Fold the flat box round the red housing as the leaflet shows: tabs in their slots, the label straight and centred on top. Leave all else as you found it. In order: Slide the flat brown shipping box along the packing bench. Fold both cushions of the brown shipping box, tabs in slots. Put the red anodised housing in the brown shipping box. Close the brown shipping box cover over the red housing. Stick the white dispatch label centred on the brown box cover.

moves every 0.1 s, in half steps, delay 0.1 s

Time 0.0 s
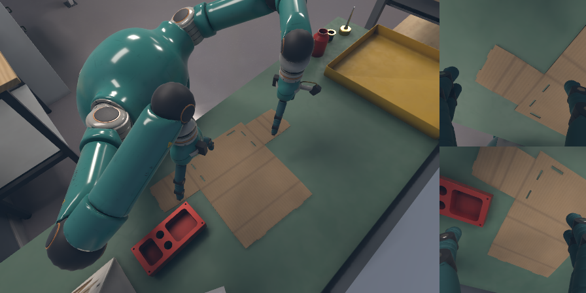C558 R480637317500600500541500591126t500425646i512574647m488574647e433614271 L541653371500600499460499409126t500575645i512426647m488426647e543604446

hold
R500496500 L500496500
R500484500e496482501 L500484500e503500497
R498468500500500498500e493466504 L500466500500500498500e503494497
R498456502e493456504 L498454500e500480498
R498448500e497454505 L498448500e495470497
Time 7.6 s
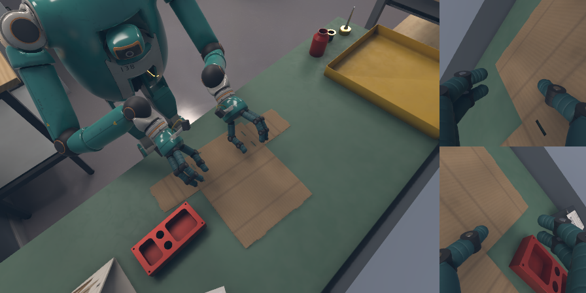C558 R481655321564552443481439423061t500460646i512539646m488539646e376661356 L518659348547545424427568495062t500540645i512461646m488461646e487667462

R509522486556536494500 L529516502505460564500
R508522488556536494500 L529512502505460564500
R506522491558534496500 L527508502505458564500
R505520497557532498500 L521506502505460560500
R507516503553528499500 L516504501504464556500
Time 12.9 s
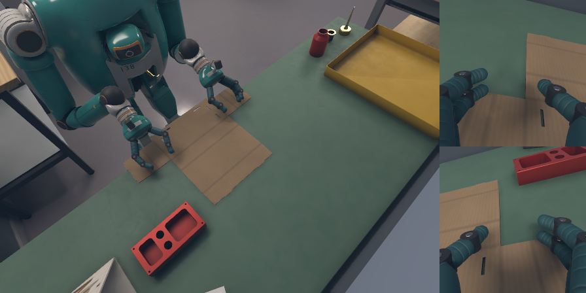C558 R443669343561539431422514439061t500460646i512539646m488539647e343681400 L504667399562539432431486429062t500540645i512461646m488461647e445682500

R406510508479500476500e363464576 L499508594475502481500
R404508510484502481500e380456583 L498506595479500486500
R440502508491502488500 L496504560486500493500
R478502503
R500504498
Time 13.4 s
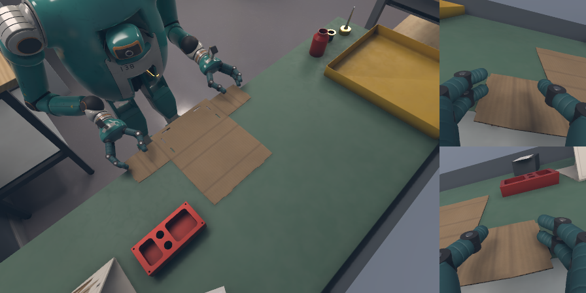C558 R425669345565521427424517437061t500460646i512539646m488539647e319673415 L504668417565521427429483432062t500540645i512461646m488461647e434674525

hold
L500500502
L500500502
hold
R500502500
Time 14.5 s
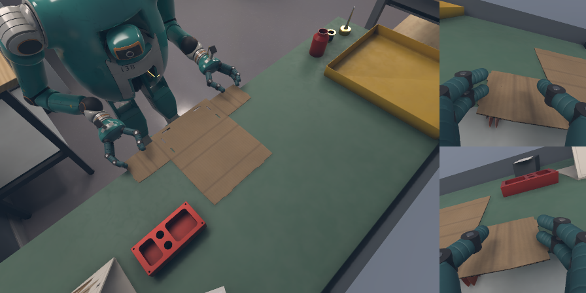C558 R420671350569514429428523435055t500463646i512536647m488536647e314668427 L500669422563515424427478435056t500537645i512464646m488464647e426669532

R467520529521500465500t500505500i500495500m500495500e513470610 L473520536467498525500t500495500i500505500m500505500
R482522510533504462500t500506500i500495500m500495500e526484576 L490522519465496538500t500495500i500505500m500505500
R487524505539506461500t500506500i500495500m500495500 L494524511464494542500t500495500i500505500m500505500
R491520504541506461500t500506500i500495500m500494500 L496520509464494544500t500495500i500505500m500505500
R494514501541506463500t500506500i500495500m500494500 L499514506466494544500t500495500i500505500m500505500
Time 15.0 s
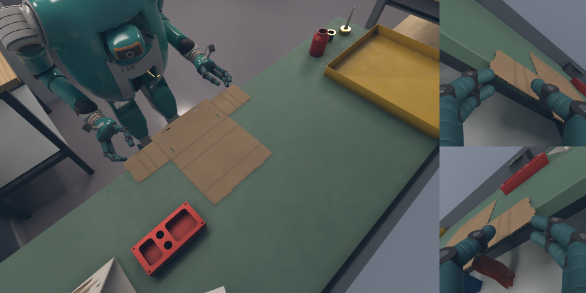C558 R415676355570511430439559448042t500470646i512530647m488530647e318664445 L496674428562510422441441445044t500531645i512470647m488470647e415663534

R499514496542508465500t500506500i500495500m500494500e515502511 L504514499469492545500t500495500i500505500m500506500
R505512493544508466500t500506500i500495500m500494500e523506513 L507512494471492547500t500495500i500505500m500506500
R509508492542506467500t500506500i500495500m500494500e524508509 L509508492471492545500t500495500i500505500m500506500e491508477
R510506492538506469500t500506500i500495500m500494500 L510506490474492540500t500495500i500505500m500506500e486510470
R512504487528504478500t500506500i500495500m500494500 L512504487480494531500t500495500i500505500m500506500e495514468
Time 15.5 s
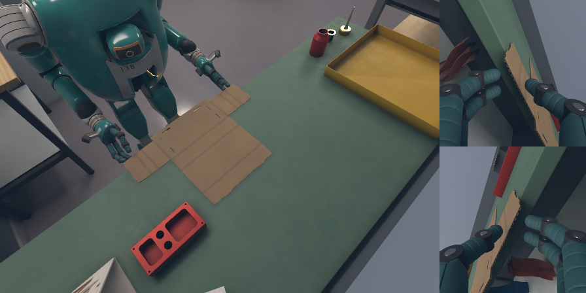C558 R416678353570515430465592484023t500481646i512522647m488520647e324665449 L497677427562515423481408467027t500523645i512478646m488479647e412665529

R515506485517502486500t500506500i500495500m500494500 L513506485488498519500t500495500i500505500m500506500e504516472
R517502482512502489500t500506500i500495500m500494500e530516496 L517502482490498512500t500495500i500505500m500506500e504516472
R517498482510504490500t500506500i500495500m500494500 L517498482492498510500t500495500i500505500m500506500e507516474
R510500490t500506500i500495500m500494500 L510502490495498507500t500495500i500505500m500506500e505510485
R503502497502500498500t500506500i500495500m500494500 Lt500495500i500505500m500506500
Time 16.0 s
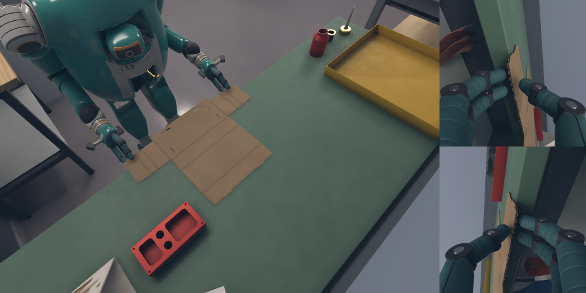C558 R420679349570516430474597496008t500488646i512515647m488512647e330669447 L501678423561516423494403475011t500515645i512485647m488488647e413669523

Rt500501499i500495500m500494499 Lt500495500i500505500m500506500
Ri500495500m500494499 Lt500495500i500505500m500506500
Ri500495500 Lt500497500i500505500
Ri500495500 Lt500501500i500505500
Rt500502499i500499499m500499500 Lt500494497i500504498m500505498
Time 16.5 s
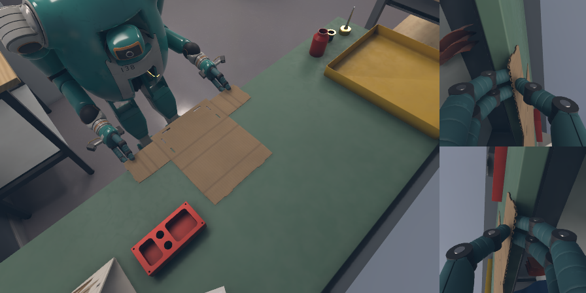C558 R420679349570515430475597496002t500488646i512509647m488505646e330669447 L501678423562516423493403475002t500512646i512491647m488495647e413669523

Rt500514494i500492496m500492496 Lt500482491i500512494m500513493
R500498500497500503500t500524487i500484491m500484491 L500498498503500495500t500471483i500519489m500520488
R500490500477498519500t500530481i500477488m500478487 L500490498515502474500t500472483i500520489m500520488
R500482502456496536500 L498482498529506453500t500479488i500515492m500515492
R503476505446494542500i500478488 L495476497537506443500t500480489i500515493
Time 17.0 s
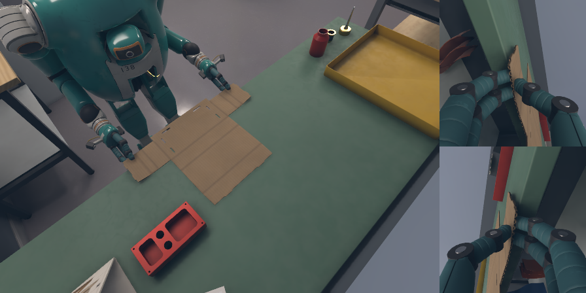C558 R420678349570514430466593485000t500492644i512508646m488504646e330669447 L501676423563514423481407468000t500509645i512492646m488497646e413669523

R508474507444494543500t500527483 L492474493539506441500
R510474508444496545500 L490474490539504441500
R512476510444498545500 L489476488539504441500t500477487i500518491m500517490
R513478512446498544500 L489478486539502443500t500474485i500520490m500519489
R517478511448498546500 L488478484541502444500t500472482i500522488m500521487
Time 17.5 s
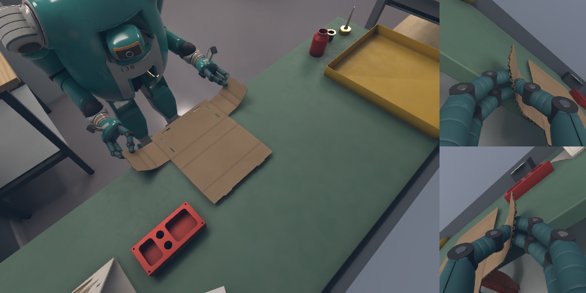C558 R421671351568505427436552444000t500492644i512508646m488504646e330668448 L499669421566505425438448442000t500509645i512492646m488497646e413668523

R519480510451498547500 L488480482544502446500
R521482510451498549500 L488482480546504445500t500474484i500520489m500520489e510504498
R521482512450498552500e502504491 L487482478546502445500t500480489i500516492m500515492e514506499
R521484512452500551500e502506489 L487484478546502447500i500515493m500514493e511508496
R521488510452500551500e504508489 L486488481547502449500t500477487i500518491m500516491e511508496
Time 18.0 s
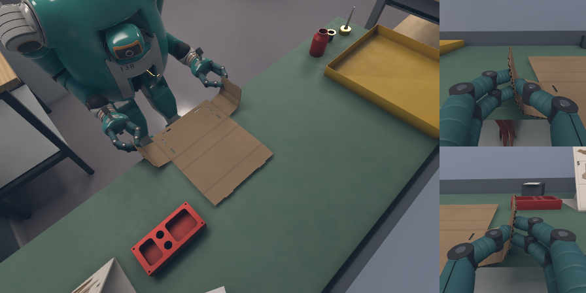C558 R427665354567503426427483433000t500491644i512508646m488503645e332669448 L495664416567503426426517434000t500509645i512492646m488497645e413669520

R521486510452498551500 L488486480546502447500t500474485i500520490m500519490e516510497
R522488510452498551500 L487488478546502447500t500472482i500523488m500521488e522510497
R522492510452498551500 L487492478546502447500e531512500
R523494512452498551500 L487494478548502447500m500520489e537514502
R523500512453498551500 L489500478548502449500e542516503
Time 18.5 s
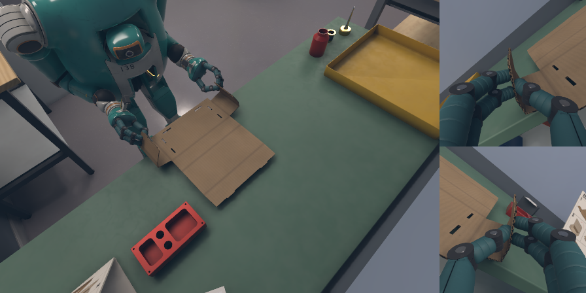C558 R433662357567502426451426454000t500491644i512508646m488503645e333672442 L492661410567502426449574456000t500509645i512492646m488497645e419672519

R525496511452498551500 L489498476548504447500e546516503
R522500510454498553500 L487502476546504447500e547514500
R522502510454498553500 L487504478548504449500t500475485i500521489m500518490e555514499
R522504510456496552500 L489504478549504451500t500479489i500517492m500514493e560514495
R524506509456496554500 L489506478549504453500t500480489i500516492e560514492
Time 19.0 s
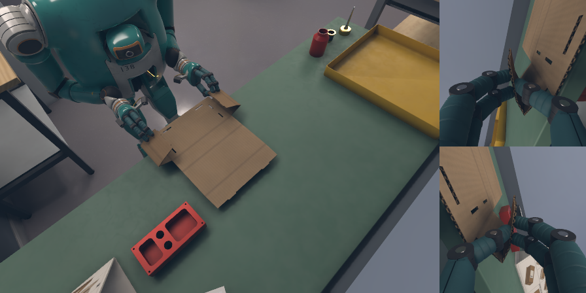C558 R439662360567503426496400493000t500491644i512508646m488503645e332676430 L489661404567503426492600497000t500509645i512492646m488497645e432676519

R524508509457496556500 L490508480551504450500e557512488
R522508510457496556500 L492508479551504452500m500513494e552510485
R520508508457496556500 L492508481551504452500t500477487i500519490m500515492e549510479
R518508506457496556500 L492510481553504452500t500474485i500521489m500517491e544508478
R517512505459496556500e520508469 L492514483553504452500t500472482i500524487m500520489e540508475
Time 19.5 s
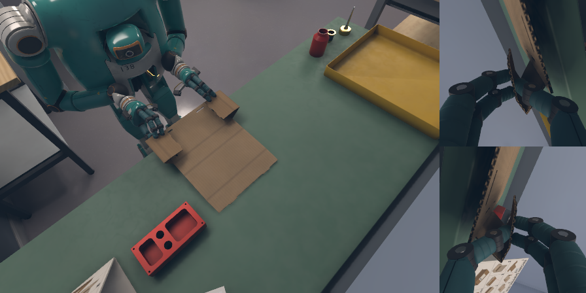C558 R444664362567508426542414528000t500491644i512508646m488503645e334679418 L486664399567508426532587538000t500509645i512491646m488497645e443679515

R519510504459496556500e525508474 L494508483552504454500e537506474
R517514505459498558500e526508468 L497514484554504454500e535506472
R515510503459496558500 L497512484554506454500m500519489e535504472
R515512501459494558500 L497512486556506455500e535502472
R514512499459494560500i500476487m500481489 L499512486556506455500e535502470
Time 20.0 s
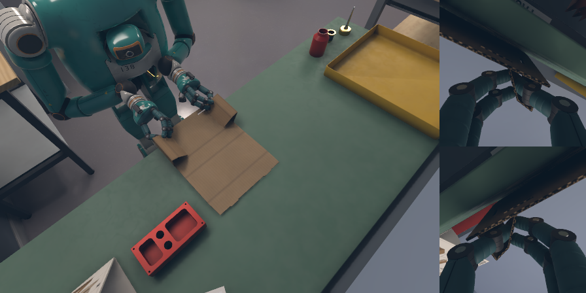C558 R449668362563514424576468557000t500491645i512509646m488502645e341681407 L485667394569515429565532569000t500509645i512491646m488498645e455681507

R512512499461494559500 L501514487556506455500e533500473
R508512498461492559500 L502516491556508455500i500525486m500517491e533500475
R506508499465492555500 L501512494552508458500e530498479
R504508499477496536500i500475486m500483491 L502512498535504474500e517500486
R504504499 Li500528484m500516492
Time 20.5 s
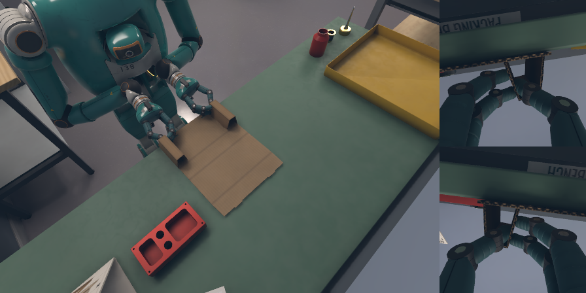C558 R451670362559518422575524562000t500491645i512510647m488501644e345681398 L485669392571518432570476567000t500509645i512489647m488499644e462680501

hold
R502504498503500503500
Ri500474485
hold
R502504498501500504500 L504508501506500501500m500515493
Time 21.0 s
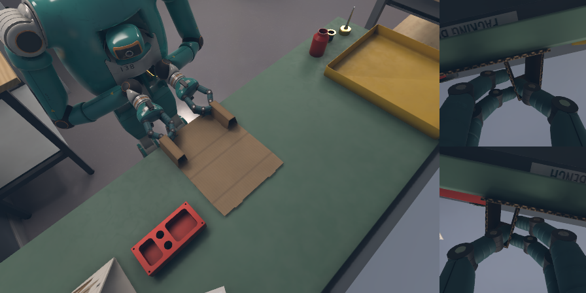C558 R451670362559518421574525562000t500491645i512509647m488501644e346681398 L485669392571518432570475567000t500509645i512489647m488499644e463681501

R502506498496500511500 L504508501513500493500
R502508498490500519500i500473484m500484492 L504510501518500488500
R499508494493502516500 L509510506514498491500
R496508491498504509500 L515508511509494496500
R494508491501504506500 L515506511506494501500
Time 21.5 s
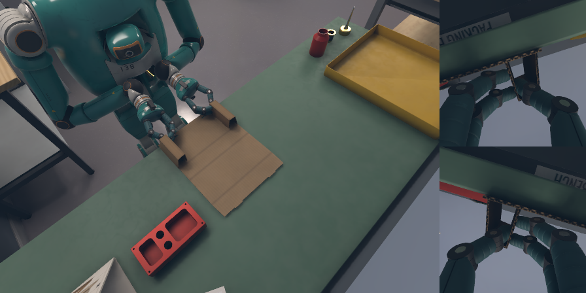C558 R451670362557517420573534559000t500491645i512510647m488501644e347681398 L486669393573517434567465566000t500509645i512490647m488499644e463680500

R492508490501506506500 L515506511
R490508490501506506500 L515508511504494501500
R492508490503506505500m500485493 L515508511504492501500
R489508488503506505500 L517504515502492502500i500529483m500515493
R492506490501506504500 L517504515502494502500
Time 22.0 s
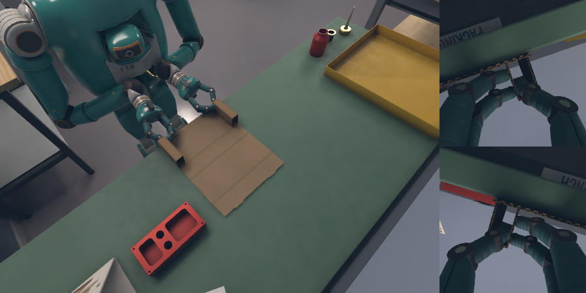C558 R450671361555518418574534557000t500492645i512510647m488502644e347681399 L488670395575518437565465567000t500508645i512489647m488498645e463681501

R492504490i500471483 L517504515
R492504490501506504500 Li500526486m500521488
hold
hold
R496506493 L507506505502494500500t500486492i500514494m500511495
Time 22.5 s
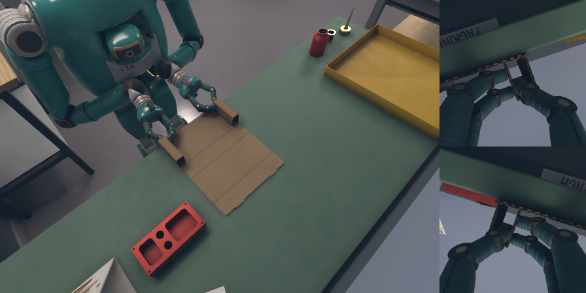C558 R450670361554518418575535557000t500492644i512511647m488503644e347681399 L488669395575519437565465567000t500507644i512488647m488497645e463680502

R500506498 L502506502t500501500i500501500m500501500
R500504498 L500506500t500501500i500499500m500499500
L498504500t500502500i500497500m500497501
L494504501t500502499i500496499m500496500
L489502504498498500500t500504499i500496499m500491500
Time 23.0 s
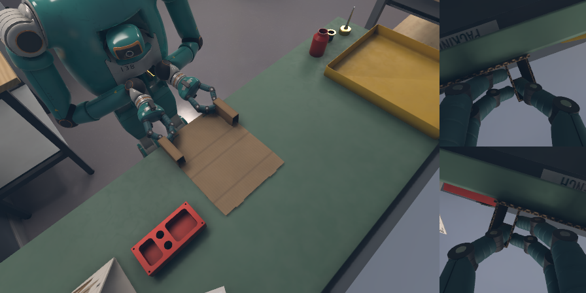C558 R450671361553518417575535556000t500491645i512510647m488502644e348682400 L488670395577519439563464569004t500511645i512486647m488494645e461681501

R500504498 L484500510t500505500m500491501
Rt500527483i500470482m500485493 L481500514498500498500i500496500
L478498523495500497500t500502501
L479494527492502502500e496496529
L485488515472506520500i500500501e502494530
